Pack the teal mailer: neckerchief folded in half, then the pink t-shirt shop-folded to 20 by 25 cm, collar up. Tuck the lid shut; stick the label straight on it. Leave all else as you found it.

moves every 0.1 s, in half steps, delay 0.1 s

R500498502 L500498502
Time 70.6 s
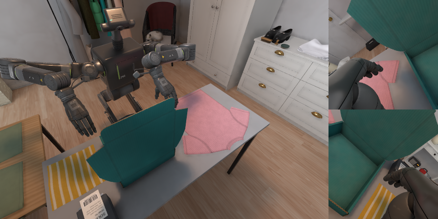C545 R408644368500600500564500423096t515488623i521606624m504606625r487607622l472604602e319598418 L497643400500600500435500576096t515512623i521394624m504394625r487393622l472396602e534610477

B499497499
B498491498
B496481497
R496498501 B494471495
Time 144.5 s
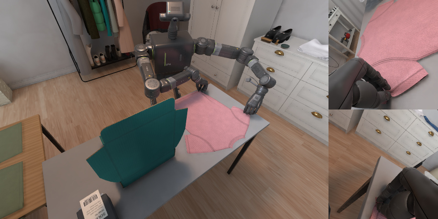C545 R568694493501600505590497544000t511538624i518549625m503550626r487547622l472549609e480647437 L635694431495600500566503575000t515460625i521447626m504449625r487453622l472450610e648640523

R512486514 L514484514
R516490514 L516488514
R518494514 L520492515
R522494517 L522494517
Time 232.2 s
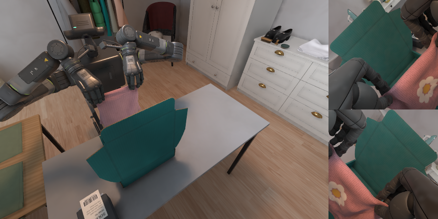C545 R428612379507600498577493437002t515532624i522549625m502549627r487547622l472549609e345601358 L458612399499600492474507596002t516469624i521452625m508451626r488453621l472451609e513601463

R470518547503500504500 L470520547506500501500e502482518
R478530533502500502500 L477530535506500503500e505498511
R485538522502500502500 L485536522
R493542511 L495542511
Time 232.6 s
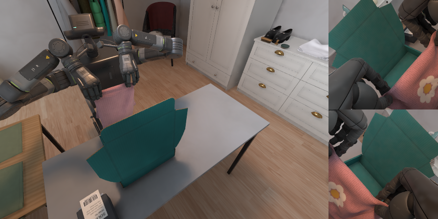C545 R423618386505600500578496437002t515532624i522549625m502549626r487547622l472549609e344602358 L454618406498600495473504596002t516469624i521452625m508452626r488453621l472451609e514600466

R498538504 L498538504
R500536502 L500536502
R498534502 L498534502
R498530504 L500532502
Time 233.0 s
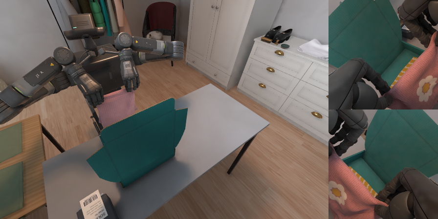C545 R423626386505600500578497437002t515532624i522549625m502549626r487547622l472549609e343606357 L453626406498600496473504596002t516469624i521452625m508452626r488453621l472451609e515604466

R499526504 L500526502
R500514502 L500514502
hold
hold
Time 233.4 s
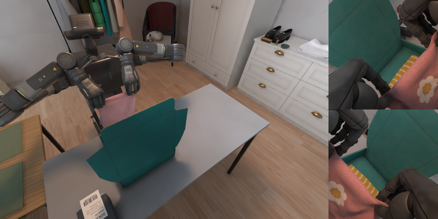C545 R423630386505600501578497437002t515532624i522549625m502549626r487547622l472549609e342608356 L454630406498600496473504596002t516469624i521452625m508452626r488453621l472451609e516606466

hold
hold
hold
R505502493 L505502495498500500500
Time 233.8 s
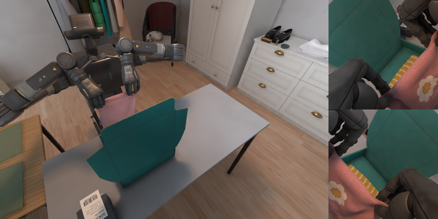C545 R423630386505600500578496437002t515532624i522549625m502549626r487547622l472549609e342608356 L453630406498600496473504596002t516469624i521452625m508452626r488453621l472451609e516606466

R510506483498500498500 L512504485
R515508478 L517508478496500499500
R517510474497500496500 L517510474494500497500
R518512472497500496500 L518512472494500497500
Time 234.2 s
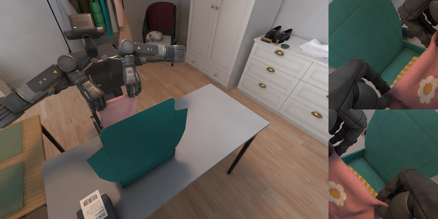C545 R426631382506600499578495437002t515532624i522549625m502549626r487547622l472549609e342610356 L456632402498600493473506596002t516469624i521452625m508452626r488453621l472451609e516609466

R518514470495500495500 L520512470494500499500
R520516468495500495500 L522516469494500499500
R522516467495500493500 L524518469492500499500
R523520465497500494500 L524520467492500497500
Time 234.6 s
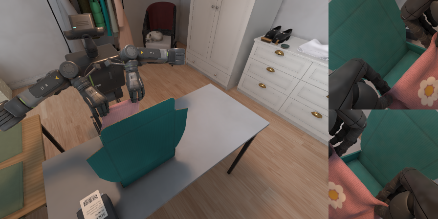C545 R431635375510599496577490437002t515532624i522549625m502549627r487547622l472549609e342615355 L461635395499599489474510596002t516469624i521452625m508451626r488453621l472451609e518613466

R523522463495500493500 L525522465492500497500e505518505
R525526463495500493500e494522497 L525524463490500497500
R525528463493500493500e494522497 L527526463490498499500
R523530463493500491500e494524499 L525530465490500499500
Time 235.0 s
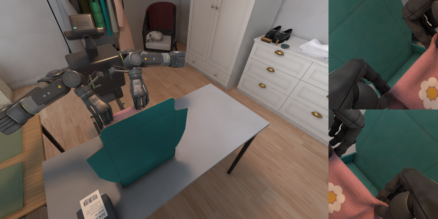C545 R436640367514599493577485438002t515532624i522549625m502549627r487547622l472549609e341619355 L466640387501599483474516595002t516469624i521452625m508451626r488453621l472451609e519617467

R523534463493500491500e496528499 L525536465490500497500
R523534463495500491500 L525536463490500497500
R523536465495500493500 L525536465490498497500
R522540469493500493500 L522540469490500497500
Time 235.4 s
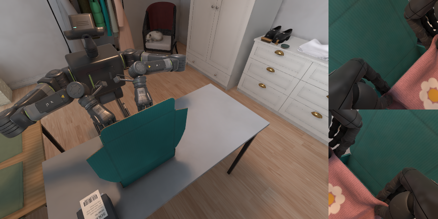C545 R441648359519598489576479439002t515532624i522549625m502549627r487547622l472549609e340625354 L471648379503597478474522594002t516469624i521451625m508451626r488453621l472451609e519623467

R522538471493500491500 L522538471490500497500
R520540472495500493500 L520538472490500499500
R515538474495502493500 L517538474492498499500
R515538476495502493500 L515540478492500499500
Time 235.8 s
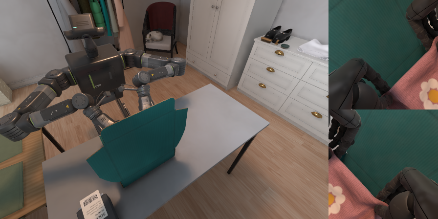C545 R445656353523596486575473439002t515532624i522549625m502549627r487547622l472549609e340631354 L475656373504596472474528592002t516469624i521451625m508451626r488453621l472451609e519630468

R515538478495500493500 L515538478492500497500
R513538479495500495500 L514536482492500497500
R510534483497500496500 L512534483
R510532485497500496500 L510532485494500499500
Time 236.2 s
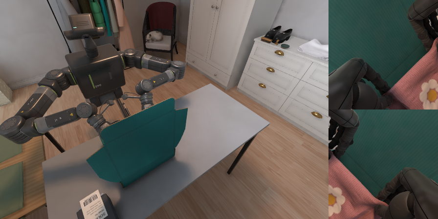C545 R448664348526595483573468440002t515532624i522549625m502549627r487547622l472549609e340637355 L478664368505595468474532591002t516469624i521451625m508451626r488453621l472451609e519636468

R510530487497500496500e500516502 L510530487494500499500e498516500
R507528489497500496500 L507528489494500499500
R505522493497500496500 L507522493
R502514496 L502514496
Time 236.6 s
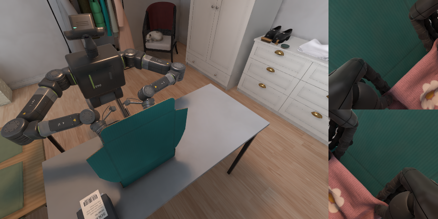C545 R450670346529594481573465441002t515532624i522549625m502549627r487547622l472549609e340640355 L480670366506594465474535590002t516469624i521451625m508451626r488453621l472451609e519639468

L500504500498500498500
hold
hold
hold
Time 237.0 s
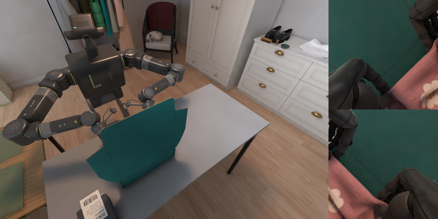C545 R450671345529594480572465441002t515532624i522549625m502549627r487547622l472549609e340641355 L480670365507593465475536590002t516469624i521451625m508451626r488453621l472451609e519639468

hold
hold
R500496500
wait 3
R502502498 L502504496
R505510493498500498500 L505510493498500500500
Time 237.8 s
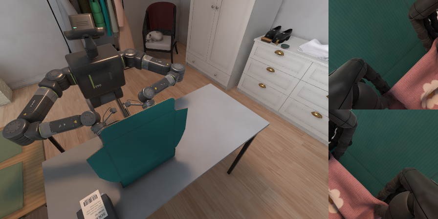C545 R450671345530593480572465441002t515532624i522549625m502549627r487547622l472549609e340640355 L481671365507593464475536590002t516469624i521451625m508451626r488453621l472451609e519640468

R507520489 L508518487
R508524485499500496500 L510522485496498499500
R510526483497500496500 L512528483494500499500
R510530481497502496500 L514532482494500499500
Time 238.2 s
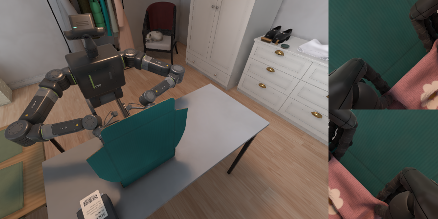C545 R452675342532593479572462441002t515532624i522549625m502549627r487547622l472549609e341644356 L483675362507592463474538589002t516469624i521451625m508451626r488453621l472451609e518643468

R512532481497502496500 L515532480494500499500
R513534479497500496500 L513532479
R513534479497500496500 L512534481496498499500
R512532481497500496500e510516503 L512532481494500499500e493516493
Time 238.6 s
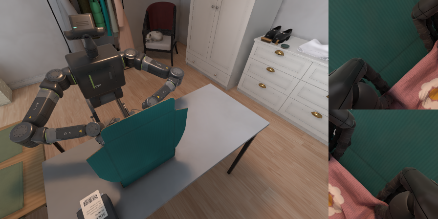C545 R455682337534591477570459442002t515532624i522549625m502549627r487547622l472549609e342649357 L485682357507591460474540588002t516469624i521451625m508451626r488453621l472451609e516648467

R512530483 L512530483494500499500
R510524485497500496500 L512524485
R507520489 L507522489496500499500
R505516493 L505516491
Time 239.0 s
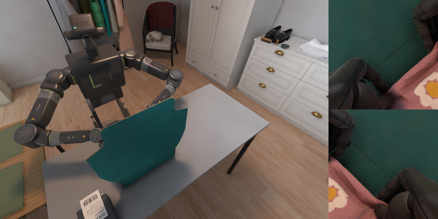C545 R457688334536590476569457442002t515532624i522549625m502549627r487547622l472549609e344652357 L488688354507590457475543587002t516469624i521451625m508451626r488453621l472451609e515651466

R503508494 L504510497
hold
hold
hold
hold
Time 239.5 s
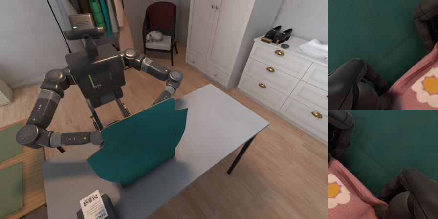C545 R458689334536590476569457442002t515532624i522549625m502549627r487547622l472549609e344652358 L488689353508590457475544586002t516468624i521451625m508451626r488453621l472451609e515652466

hold
hold
hold
hold
hold
hold
hold
hold
hold
hold
hold
hold
hold
hold
hold
R500498502
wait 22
R500498500t503527490i497485493m503491495r500501500l500501500 L500498500500500498500t502474490i499515493m497509495r500499500l500499500
Rt502516495i499497498m502500497r500508501l499507501 Lt501485495i500503498m497501497r499492501l499493501
Rt500501499i499511500m501512499r499518502l499514501 L500498498t499499499i501489500m497489499r499482502l499486501
R502498500t500494500i499517500m501518500r500514500l500515500 Lt499505501i501485500m498484499r500486500l499484500
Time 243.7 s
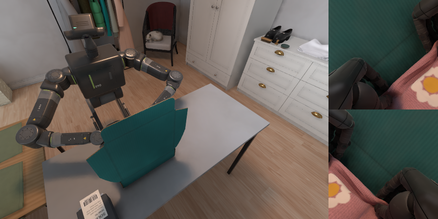C545 R458690333536590476569457442004t516535623i522554626m503554626r487555623l471555610e344652358 L488690353508590457475543586005t516467623i521447626m506447626r487445622l472444610e515651466

R502496498t499491501i498516499m501515499r501509499l501515499 Lt499508501i500484499m498484499r501491499l500490500
R500496498498500500500t499490501i499510499m501508499r501506499l500508499 L500496500t499508502m499490500r501494499l501493499
Ri499502500m500501499l500504500 L500496500t500506501i500496500m499497500l501496499
R500498500t500495501r500503500 L500498500500498498500
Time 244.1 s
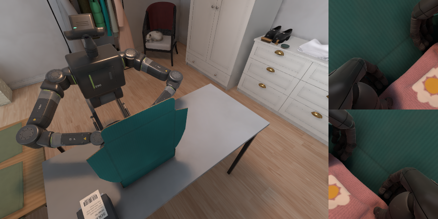C545 R458689333536590475569456443027t515526624i521569625m504567625r488566622l472569609e344652358 L489689353508590457475544586026t515473625i521432625m504432625r488434622l472432609e515651465

Ri500498500 L500498500i500501501m500501500
Lt500503500i500501500
Rt500499500
hold
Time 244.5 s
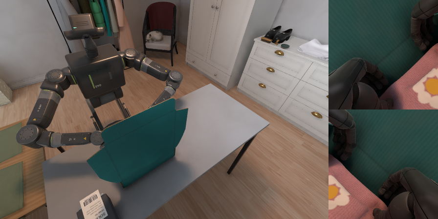C545 R458689333536590475569456443027t515525624i521567625m504567625r488566622l472569610e345652358 L489689353510590457474544586026t515475624i521433625m504433625r488433622l472431609e514651465

Rr500502500 Lt500502500
R500496502t500499500 L500496502r499498500
R500488502r499502500 L500488502t500501500
R500476502t500500501r499502500 L500476502
R500466500 L500466500498502502500
R498460500t500502500 L498460502t500499500
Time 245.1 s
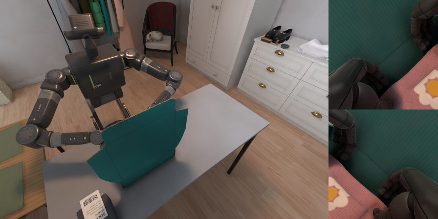C545 R459687333536590475569456443027t515525625i521567625m504567625r487568621l472569610e345651357 L489687353509590457474544586027t515475624i521433625m504433625r487432621l472431609e515650465

R498458502502500500500r500501500 L498458502t500498500
R498454504504500502500 L498454504504500501500
R493452509505500507500r501499500e503458490 L497452510510500503500r501501500e509456495
R486448514509500511500 L494450519514500504500
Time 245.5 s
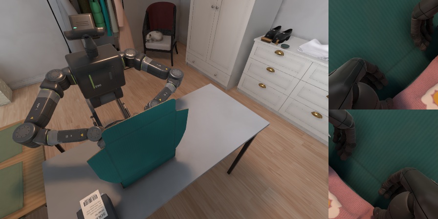C545 R458679333535591476570458442025t515527625i521567625m504567625r487569621l472569610e345645356 L488679353508590458475543587025t515473624i521433625m504433625r487432622l472431609e516644465

R477446523510500513500 L488446531516502504500
R472448531510498513500 L485448538518502504500
R468452532510498513500 L483452542518502504500
R469456534512500516500 L483456542518500504500
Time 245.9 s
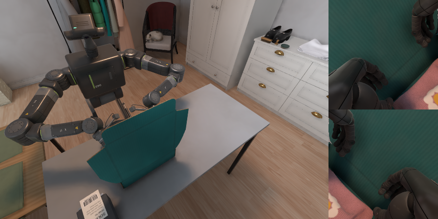C545 R453669338527595482573468440025t515527625i521567625m504567625r488567621l472569610e343636354 L486669359505595468474532591025t515473624i521433625m504433625r488433621l472431609e518635466

R469460536512500516500 L480458544518500504500
R471462537512500516500 L481462542519500506500e504460502
R471466535512498516500 L481468542519502506500
R471470535512498516500e498466500 L481470540520502505500
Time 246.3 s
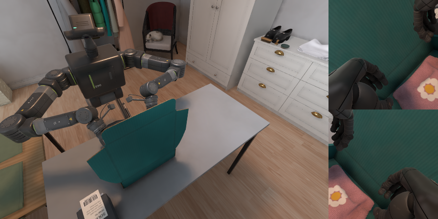C545 R447662345517598491576481438025t515527625i521567625m504567625r488567621l472569610e342630354 L483662368501598480473520594025t515473624i521433625m504433625r488433621l472431609e519628467

R471474535510500513500 L479474540518500504500
R472476533510500513500 L479476538516500504500
R474482531509500511500 L481482536514500504500
R478484527509500511500 L484482532512500503500
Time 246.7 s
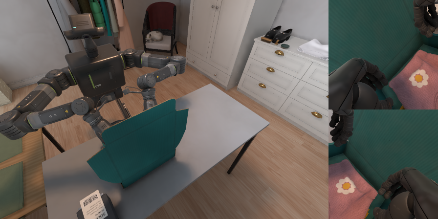C545 R441657351508600498577493437025t515527625i521567625m504567625r488567621l472569610e341625354 L478657376498600492474508596025t515473624i521433625m504433625r488433621l472431609e519624467

R481488524507500509500 L486488529512500503500
R485490520505498507500 L487490523
R490494513 L492494515506500501500
L497496508502500500500
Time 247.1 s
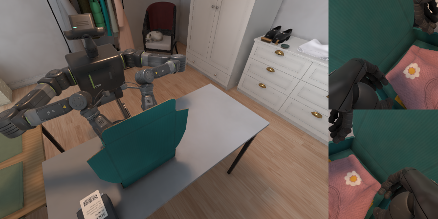C545 R437655356503600502578499437025t515527625i521567625m504567625r488567621l472569610e341624354 L476655381496600498474501596025t515473624i521433625m504433625r488433621l472431609e519622467

hold
L500498500
Lt500503500i500501500m500501500r500501500l500502500
Lt500519500i501507500m500509498r499509498l500510499
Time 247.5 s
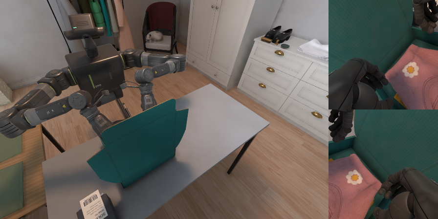C545 R437655356502600503578500438025t515527625i521567625m504567625r488567621l472569610e341623354 L476655381496600499474500596025t515473624i521433625m504433625r488433621l472431609e519622467

R498498502 Lt501523502i501511497m500511496r499511496l501510498
Lt503522501i501512496m501511495r500511496l502510498
Lt502516500i500511496m501510495r501510495l503509497
Lt500515498i499511495m501510494r502510495l503509497
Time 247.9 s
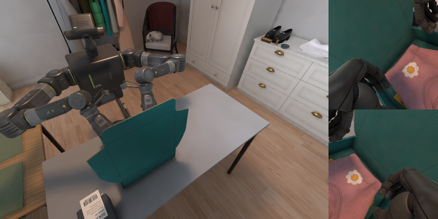C545 R437655356502600503578500438025t515527625i521567625m504567625r488567621l472569610e341623354 L476655381496600499474500596037t517497626i522445622m505445621r487444618l473443607e519622467

Lt499514497i499510495m500510494r502510494l503508496
Lt499513496i499510494m500509493r501509494l503508496
Li499510494m500509493r501509493l503508495
Lt499505498i498509493m500508492r501508493l503507495
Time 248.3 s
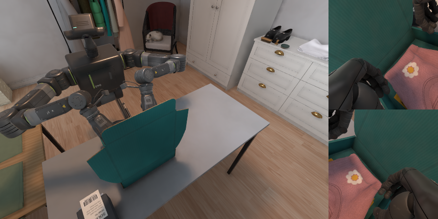C545 R437655356502600503578500438025t515527625i521567625m504567625r488567621l472569610e341624354 L476655381496600499474500596041t516514622i521458616m505457613r489457610l477454602e519622467

Lm500508492r501508493l503507495
Li499504496m500507492r501507492l503507494
Li500502496m500507491r501507492l503506494
Li500502497m500506491r501506492l503506494
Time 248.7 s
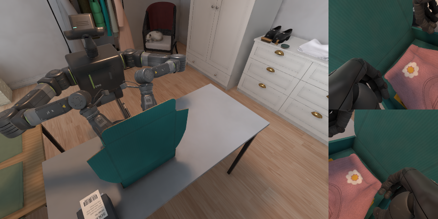C545 R437655356502600503578500438025t515527625i521567625m504567625r488567621l472569610e341624354 L476655381496600499474500596035t515517621i519466609m505467603r491467600l480463595e519622467

Rt500490500i501495501m500494501r499494501l500492500 Li500501497m500506491r501506492l504506493
Rt500475500i501489497m500489496r499489496l501490499 Li500502497m500504493r501506491l504505493
Rt502477501i501488496m501489495r500489496l501490498 Li500501497m500502494r501505491l504505493
Rt502481500i500489496m501489495r501489496l503491497 Li500501497m500500496r500504492l504504494
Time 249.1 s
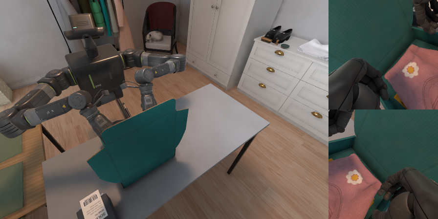C545 R437655356502600503578500438032t515512625i522559624m504559624r487559620l472561609e341624354 L476655381496600499474500596031t515517621i519468605m505474592r492475590l481470587e519622467

Rt501486499i499489495m501490494r502490495l503491497 Li500501497m500500496r500502494l503502495
Rt500487498i499490495m500490494r501490495l504491497 Li500501497m500499497r500500496l503501496
Rt499489498i499490494m500490493r501490494l503492496 Li500501497m500499497r499499497l503500497
Rt499491498i499490494m500491493r501491494l503492496 Li500501497m500499497r499499497l503500497
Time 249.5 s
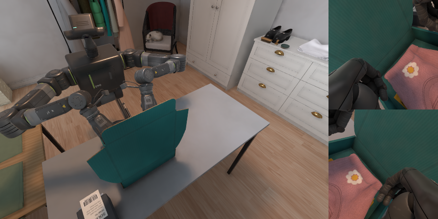C545 R437655356502600503578500438038t516493624i521546618m505546616r489547614l476550605e341624354 L476655381496600499474500596030t515517621i519469601m505474587r493477583l482473581e519622467

Rt499492497i499491493m500491492r502491493l503492495 Li500501496m500499496r499499497l503500497
Rt500495498i499493494m499492492r501492493l503493495 Lm500499496r500499497l503500497
Ri499496496m501492492r501492492l503493494 Li500500496m500499496r500499497l503499497
Ri499497496m501493492r501493492l503493494 Li500500497m500499497r499499497l503499497
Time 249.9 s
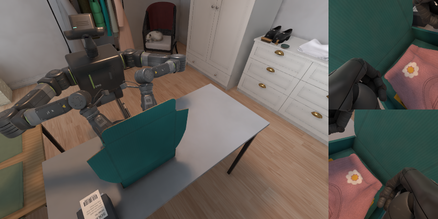C545 R437655356502600503578500438037t515483621i520535610m504535606r490536605l479540599e341624354 L476655381496600499474500596030t515517621i519470596m505472582r492476579l482473578e519622467

Ri500498496m501493491r501493492l503494494 Li500500497m500499497r499499497l502499497
Ri500498497m500494491r501494492l504494493 Li500500496m500499496r499499497l502500496
R502498502500498500500i500498497m500496493r501494491l504494493 L498498502500504500500r499499497l502500496
R504498501500492500500i500499496m500498494r501495491l504495493 L498500502500510500500i500500496m500499497r499499497l502499496
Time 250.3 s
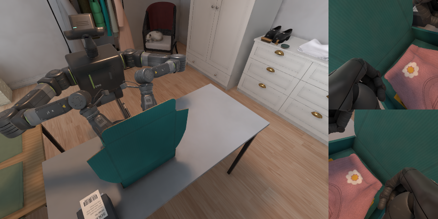C545 R437655356502600503578500438031t516483621i519532606m505527595r492527595l481532592e341624354 L476655381496600499474500596031t515517621i519470591m505471578r492475574l482473575e519622467

R506500499500484500500i500499497m500500496r500497493l504496494 L496500499500516500500i500500496m500498497r499498497l502499497
R506502499498480500500i500499497m500500496r500499495l503498495 L496502499500520498500l502499497
R506504499498476500500i500499497m500501497r500500496l503499496 L494502499500524498500i500500496m500498497r500498498l502499496
R506504499498474500500i500499497m500501497r500500496l503500496 L494504499500526498500m500498497r500498497
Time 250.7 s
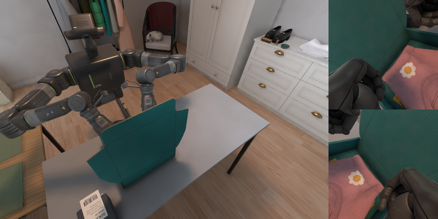C545 R438656356502600502584500446030t516483621i519531601m505526589r492523586l482527585e340625354 L475656381497600499485500599032t515517621i519470587m505469574r492473571l481472571e520623468

R508504497498470502500i500499497m500501497r499500496l503500496 L494506497498530498500i500500497l502499496
R510508497498468502500i500499497m500501496r499501497l503500496 L494508499498532498500i500499497m500498497r499498498l502499497
R512510500500464500500i500500497m500501496r499501497l503500496 L494510499500536498500i500499497m500498497r499498498l501499497
R512512500500464500500i500500497m500501496r500501497l503500496 L494512499500536498500i500499497m500498497r499498498l501499497e500508500
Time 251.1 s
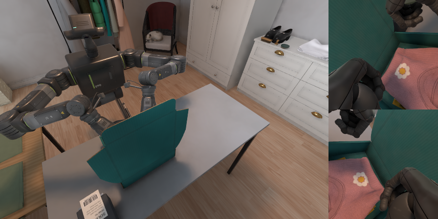C545 R440657355500600501594500465030t516483621i519530597m505527585r492523580l482527581e341627354 L474657380498600499506501600034t515517621i519470583m505466571r492471567l482471567e520626469

R510512497498462500500i500500497m500501496r500501497l503500496e508508499 L492514497500538498500i500499497m500498498r499498498l501499497e500508498
R510514499498460500500i500500496m500501496r499501497l503500496 L492514497500540498500i500499497m500498498r499498498l501499497
R510516499498460500500m500501496r499501497l503500496 L492516497500540498500i500499497m500498498r499498498l501498497
R510518499498460500500i500500496r499502497 L492518497498540500500i500499497m500498498r500498498l501498497
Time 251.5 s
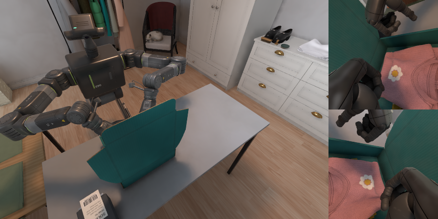C545 R443660354500600501600500492031t516483621i519530593m505529580r492524576l482527577e343629354 L473660380500600501533500595035t515517621i519469579m505464567r491469564l481470564e520628468

R510520499498460500500i500500496m500501497r499502498l502501497 L492520499500540500500i500499497m500498498r500498498l501498497
R510522499500460500500m500502497r499502498l502501497 L492522499500540500500i500499497m500498498r500498498l501498497
R510522501500464500500i500500496m500502497r499502497l502501497 L492522497500536500500i500499497m500498498r499498498
R508524501500464500500i500500496m500502497l502501496 L492524497500536500500i500498497r499498498l500498498
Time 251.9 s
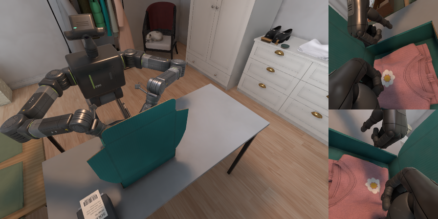C545 R445665354500600500598500519032t516483621i519530588m505530576r492526572l482528574e347633354 L472665379500600500557500582038t515517621i519467575m505461565r491466561l481467560e519632466

R506524501500466500500m500502497r500502497l502501496 L494524499500534500500i500498497r499497498l500498498
R506524501500468500500i500501497m500502497r500502497l502501496 L494524499498532500500l500498498
R506522501500472500500i500501497m500502497l502501496 L494524499500528500500i500498497l500498497
R506520503500474500500i500501497m500502497r499502498l501501496 L494520499500524500500
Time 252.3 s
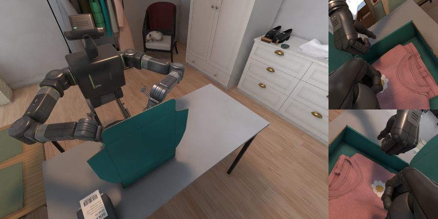C545 R447670354500600500591500541033t516483621i519530583m505533572r492529568l482529569e352637354 L470670378500600500574500567039t515517621i519465572m505460564r490463559l480465557e517636463

R504518501498478500500i500501496m500502497r499502498e520504503 L496518499500522500500i501498497l500498498
R504514502498482500500m500502497r499502498l501501497 L496514499500518500500i501498498l500498498
R502508502500488500500i500501497m500502498r499502498l501501497 L498508500500512500500i501498498
Ri500501497m500502498r499502498l501501497 L498504502i500498498
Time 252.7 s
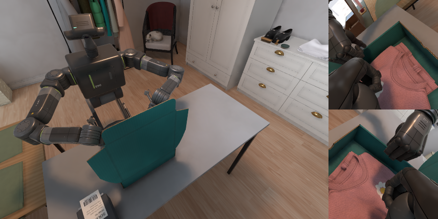C545 R448674354500600500584500554035t516483621i519531579m505536568r491531565l481530566e355638355 L470674378500600500583500556040t515517621i520462568m505460564r490463559l479462555e515638460

Ri500501497m500502498r499502498l501501497 Li500498498
Ri500501497m500502498r500502498l501502497 Li500498498
Ri500501497m500503498r500502498l501502497 Li500498498
R500500502i500501497m500502498r500502498l501502497 Li500498498
R500504500i500502497r499502498l500502497 L500502502
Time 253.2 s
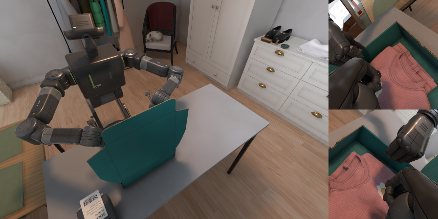C545 R448674354500600500584500555038t516483621i519533574m505539565r491534561l481532561e355638355 L470674378500600500584500555042t515517621i520459565m505460564r490463559l479462554e515639460

R500508500r499503498 L500508502
R498510502i500502498l500502498 L500512502
R498510502i500502497l500502498 L498510500
R498510502l500502498 L498508500
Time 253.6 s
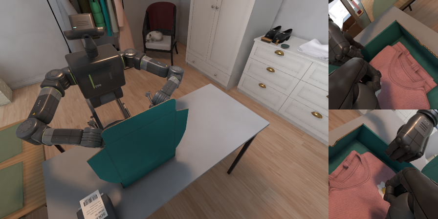C545 R448676354500600500584500555039t516483621i519535571m505540564r490537559l480534558e355639355 L470676378500600500584500555043t515517621i520458564m505460564r490463559l479462554e515640461

R500510502i501502497l500502498 L498510502
R500510502l500502498 L500510502e502500500
R500510502i501502498l500502498 L500510502
R498510502498500500500i500502498 L500510502
